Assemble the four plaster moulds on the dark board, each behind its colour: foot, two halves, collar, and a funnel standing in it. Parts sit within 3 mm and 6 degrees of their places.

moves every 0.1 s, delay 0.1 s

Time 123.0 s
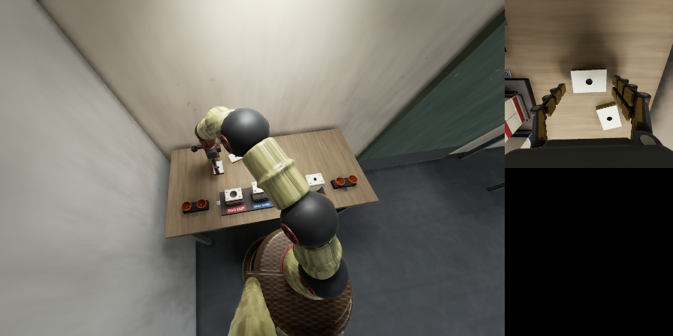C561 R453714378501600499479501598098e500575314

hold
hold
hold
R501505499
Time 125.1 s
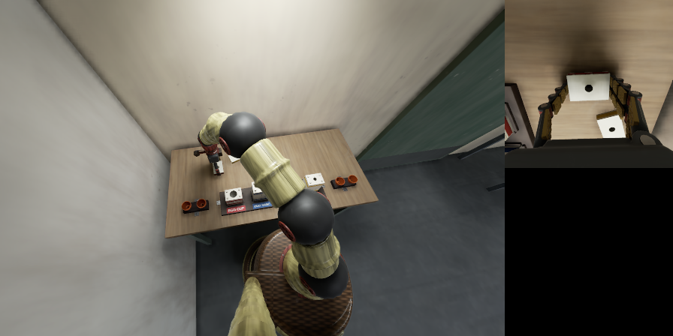C561 R453722377500600501478499598083e499579316

R506473489500491500500
R510468482500486500500
R512467479500483500500
R513471477499481499500
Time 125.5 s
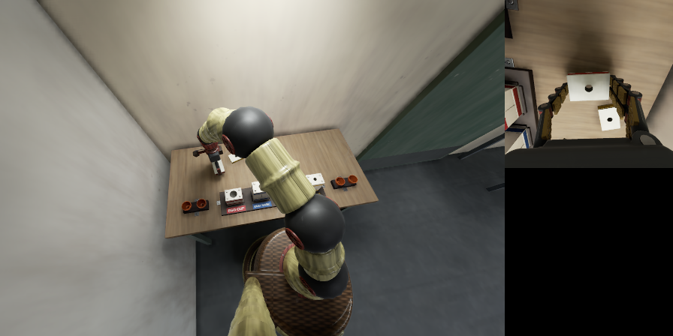C561 R455712373499600501464499593083e502571311

R513476477499480499500
R513478477499480500500
R513478477499481500500
R514479476500481499500
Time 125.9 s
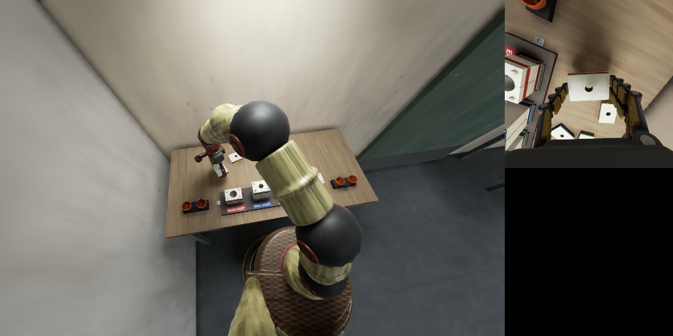C561 R460702364499600501439499579083e508561304

R514480476500480499500
R513481476499480499500
R513481478499481500500
R513482478499481500500
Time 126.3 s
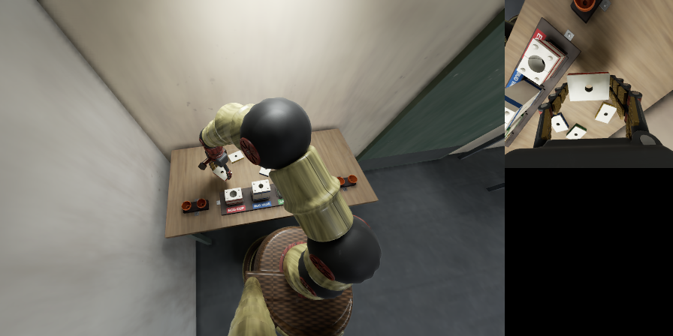C561 R465694354500600500419500558083e513553295

R514482477500481500500
R514483476500481499500
R513485477500481499500
R513488477499481499500
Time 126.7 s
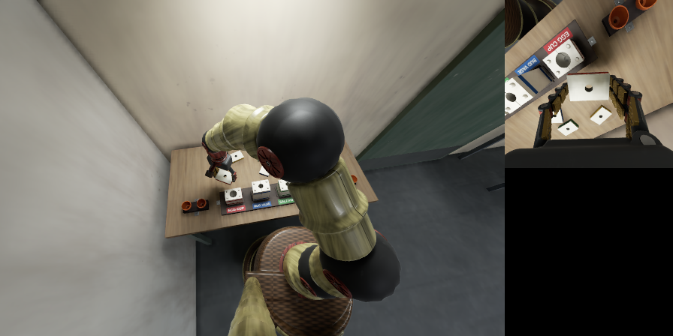C560 R471687344500600501405500530083e520545285

R513490477499481500500
R513492477499481500500
R513497477500480500500
R513504478500481500500
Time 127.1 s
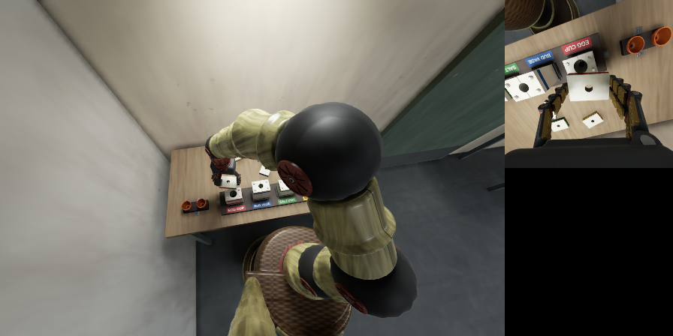C560 R475685336500600500400500505083e524542279

R511514481499485500500
R508521486499489500500
R505521492500494499500
R502514497
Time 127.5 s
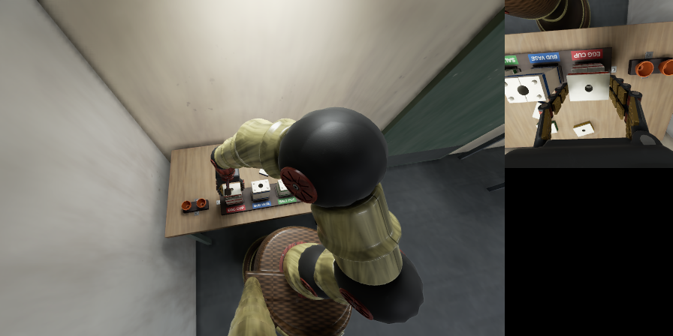C560 R479692329500600499401500484083e525543278

R501506498500499500500
hold
hold
hold
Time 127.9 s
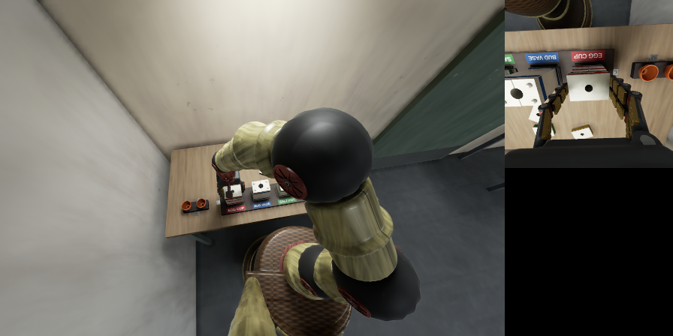C560 R480695328501600500401501483083e523544279

hold
R501500499
R501502499
R501504499
R501504500
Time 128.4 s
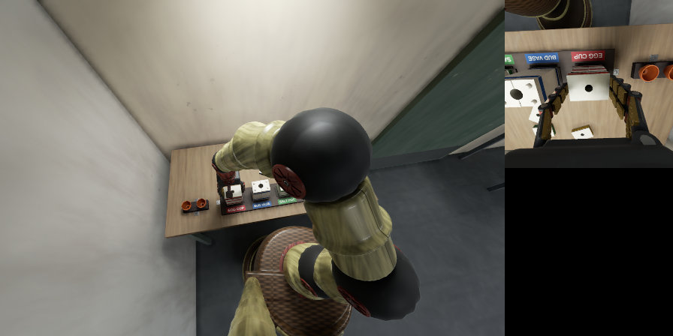C560 R480696328501600499401501483083e523544280

R501503499
R501502499
R501502499
R501501499
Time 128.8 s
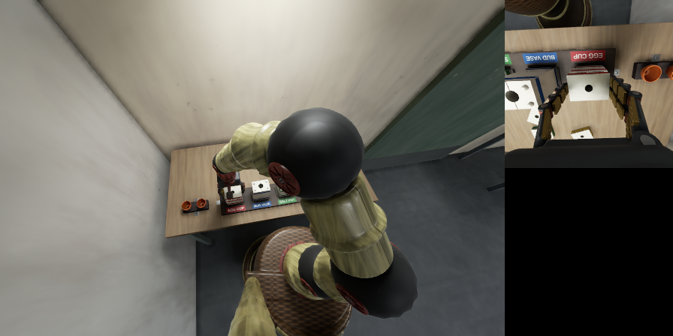C560 R480698329501600500401501483083e522545281

hold
hold
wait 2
R501500498
hold
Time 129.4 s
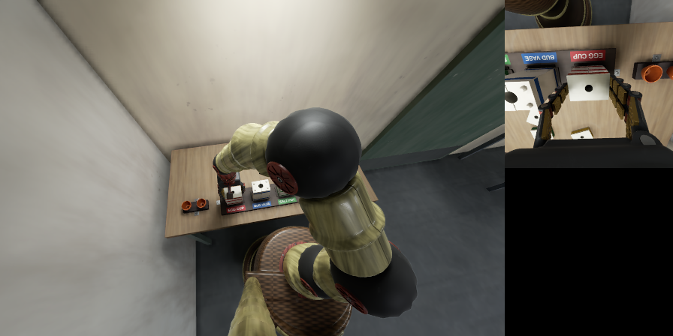C560 R479699329500600500401500483084e522546281

R502500498500500500500
hold
hold
R501498499500500500500
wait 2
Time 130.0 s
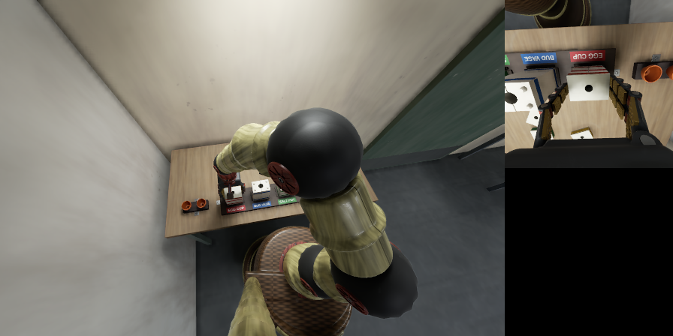C560 R480699328500600500401500483083e522546281

hold
R501498499500500500513
hold
hold
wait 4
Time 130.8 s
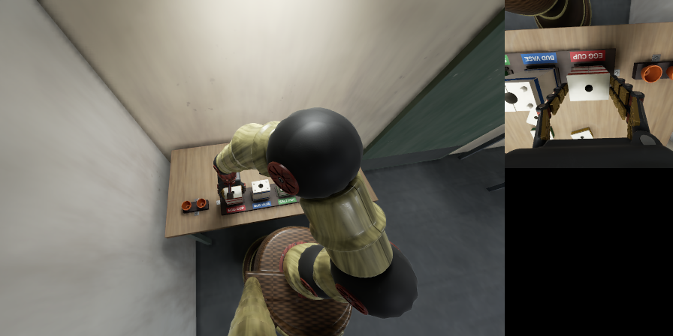C560 R480699328500600500401500483095e522546281

hold
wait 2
R501493499
R501486499
R503474500
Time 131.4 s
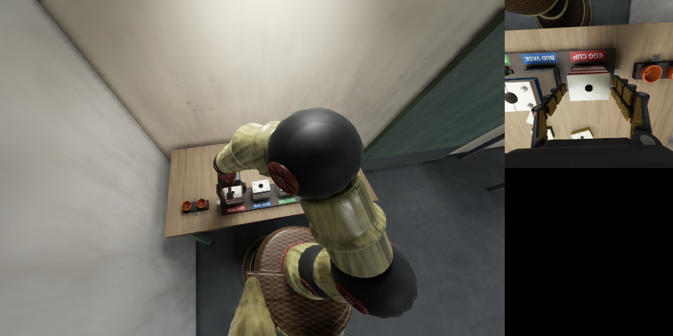C560 R480698328500600500401500483097e522545281

R505466503500501500475
R511465510500504500500
R518472517500506499500
R526480527500509499500
